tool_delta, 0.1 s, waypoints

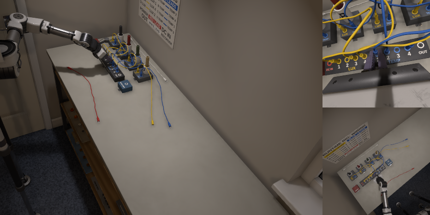R -210 1129 1583, 56 76 33, 50 0 -86, 11. Base. Camera 2047, 7 69 72, 99 -10 0

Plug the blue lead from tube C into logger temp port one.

R496500505501499501490 B500500500
